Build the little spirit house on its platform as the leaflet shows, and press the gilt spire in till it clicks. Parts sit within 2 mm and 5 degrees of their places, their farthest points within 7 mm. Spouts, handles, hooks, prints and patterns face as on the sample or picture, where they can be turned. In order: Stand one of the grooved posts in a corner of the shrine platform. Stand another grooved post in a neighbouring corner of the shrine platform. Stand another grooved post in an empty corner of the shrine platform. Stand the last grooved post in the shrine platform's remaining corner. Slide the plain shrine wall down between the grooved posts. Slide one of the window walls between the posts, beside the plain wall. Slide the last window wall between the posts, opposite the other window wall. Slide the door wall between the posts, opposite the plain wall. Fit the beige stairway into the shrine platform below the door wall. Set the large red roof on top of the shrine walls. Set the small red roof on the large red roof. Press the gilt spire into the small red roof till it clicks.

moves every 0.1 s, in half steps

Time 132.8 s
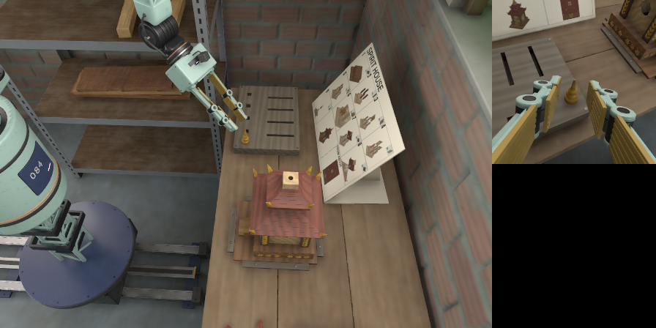C554 R488707442562567458444500417040e428533472

R520538487
R521536489
R517530489
R515524490
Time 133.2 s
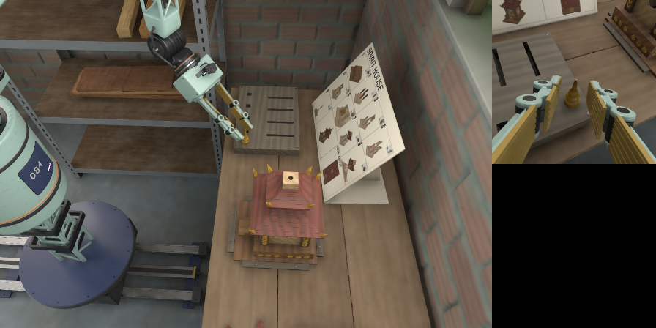C554 R493715439562567458444500417040e435541471

R511520492
R509516495
R504508498
hold
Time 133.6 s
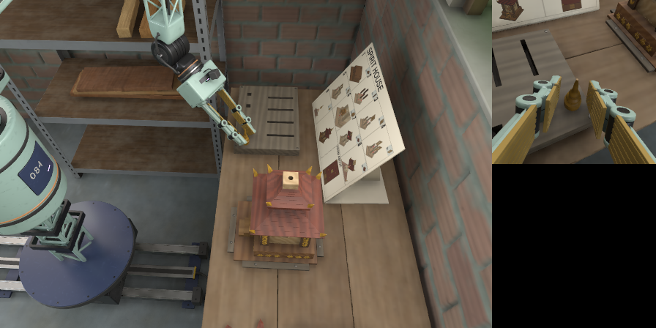C554 R495719438562567458444500417040e437544471

hold
R499500498500500500460
hold
hold
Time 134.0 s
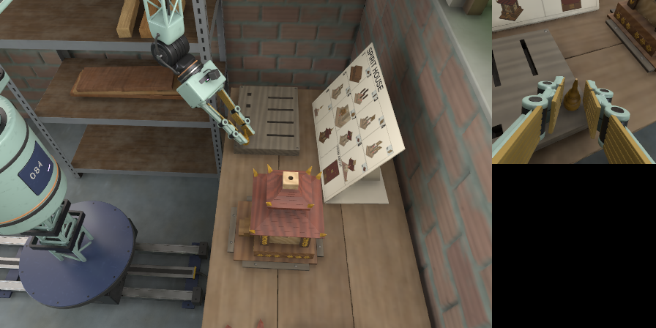C554 R495719438562567458444500417023e437544470

hold
hold
hold
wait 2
R500486500
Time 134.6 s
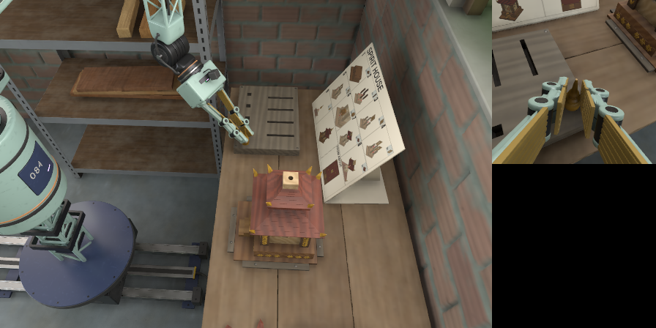C554 R495719438562567458444500417019e437544470

R502468499
R505452493
R512442484
R521432468
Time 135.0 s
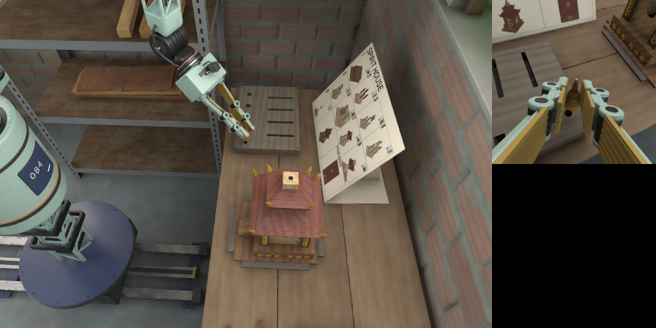C554 R496709436562567459444500417019e433535466

R529422453
R536420440
R538420436
R541424433
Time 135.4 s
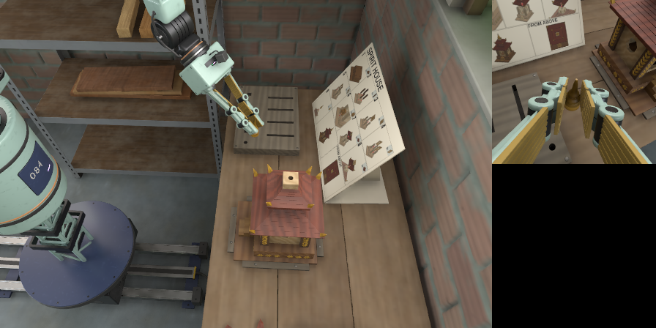C554 R503692424562567459445500417019e427520450

R540424431
R540426431
R540426431
R539428429
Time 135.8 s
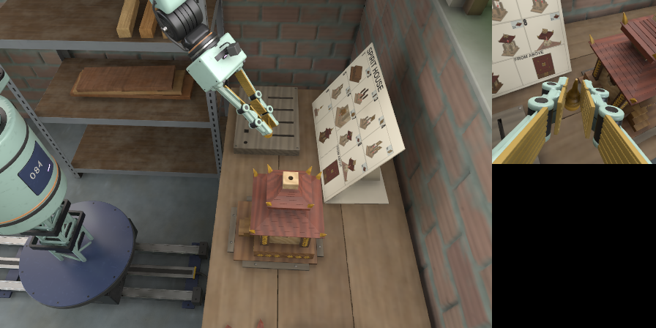C554 R512676409562567459445500417019e420508434

R538428427
R536428428
R535426426
R532430424
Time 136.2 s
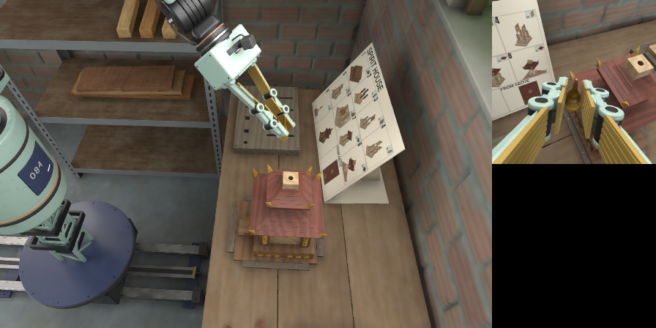C554 R520660393561567459444500417019e412499420

R530430420
R525436416
R514444413
R493470411
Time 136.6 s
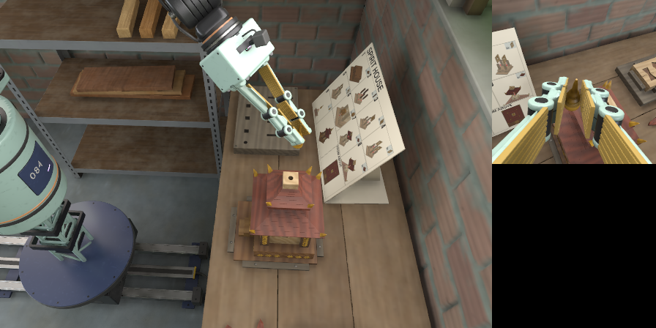C554 R525647375561567459445500417019e405493408

R476494417
R477516440
R483526464
R491524484
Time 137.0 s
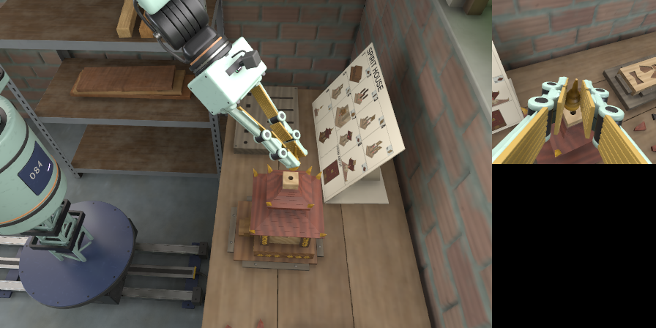C554 R521648361563567459445501416019e404493400

R495516496
R499506503
hold
hold
